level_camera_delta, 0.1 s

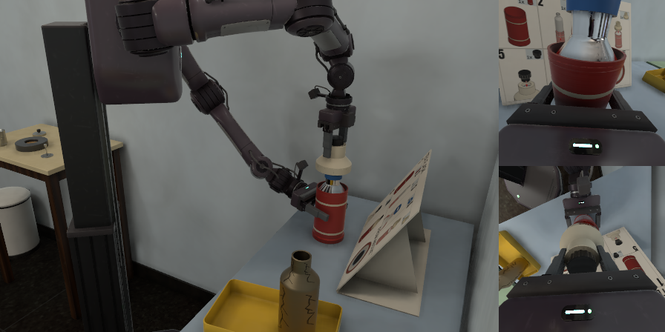R 239 401 1090, 0 100 0, 71 0 71, 57. L 254 589 1086, 71 15 -69, -69 0 -72, 90. Base. Camera 682, 0 38 92, 100 -1 0

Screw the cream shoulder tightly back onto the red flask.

R505502507501498500490 L500500501500500500490 B500500500
